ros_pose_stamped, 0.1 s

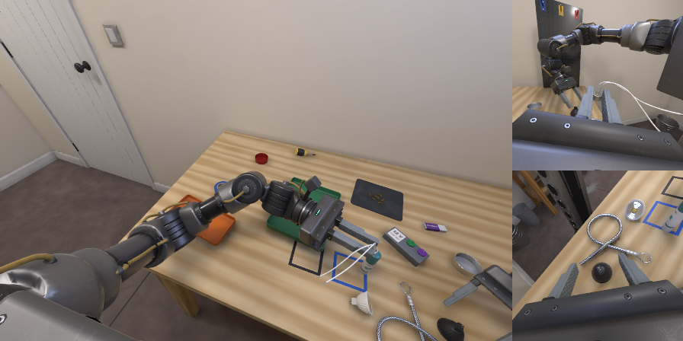R 371 -370 851, -46 54 -71, 76 65 0, 74. L 386 -121 1006, -39 -91 9, -92 38 -11, 16. Base. Camera 130 25 1379, 71 22 -67, 30 -95 0
right_pose: {position: {x: 0.3713, y: -0.3699, z: 0.8508}, orientation: {x: -0.383, y: -0.840, z: -0.161, w: 0.348}}
right_gripper: {position: 0.0736}
left_pose: {position: {x: 0.3856, y: -0.1209, z: 1.0061}, orientation: {x: 0.338, y: -0.583, z: 0.441, w: 0.593}}
left_gripper: {position: 0.0161}
base: {forward: 0.0000, left: 0.0000, turn_left: 0.000}

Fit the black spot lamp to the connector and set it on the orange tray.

right_pose: {position: {x: 0.3710, y: -0.3702, z: 0.8328}, orientation: {x: -0.384, y: -0.841, z: -0.160, w: 0.347}}
left_gripper: {position: 0.0003}
